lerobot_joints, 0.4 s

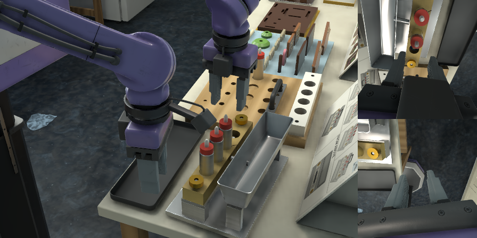R joints 132 10 38 91 121 69 6, 521 -77 196, 0 1 -100, 36 -93 -1, 37. L joints 142 18 21 102 128 60 111, 505 199 187, -1 0 -100, -99 -11 1, 44. Torso joints 817. Base. Camera 901 -550 724, -47 68 -57, 83 55 -3
{"right_j1.pos": 132.0, "right_j2.pos": 10.1, "right_j3.pos": 38.5, "right_j4.pos": 90.7, "right_j5.pos": 121.1, "right_j6.pos": 69.0, "right_j7.pos": 5.7, "right_grip.pos": 39, "left_j1.pos": 142.4, "left_j2.pos": 18.4, "left_j3.pos": 21.4, "left_j4.pos": 102.4, "left_j5.pos": 127.9, "left_j6.pos": 60.4, "left_j7.pos": 111.4, "left_grip.pos": 47, "t1.pos": 817.2, "forward.pos": 0.0, "left.pos": 0.0, "turn_left.pos": 0.0}

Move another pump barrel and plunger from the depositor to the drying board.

{"right_j1.pos": 132.0, "right_j2.pos": 10.1, "right_j3.pos": 38.5, "right_j4.pos": 90.8, "right_j5.pos": 121.1, "right_j6.pos": 69.0, "right_j7.pos": 5.7, "right_grip.pos": 39, "left_j1.pos": 140.0, "left_j2.pos": 15.9, "left_j3.pos": 23.8, "left_j4.pos": 100.3, "left_j5.pos": 128.4, "left_j6.pos": 59.7, "left_j7.pos": 113.7, "left_grip.pos": 47, "t1.pos": 817.2, "forward.pos": 0.0, "left.pos": 0.0, "turn_left.pos": 0.0}
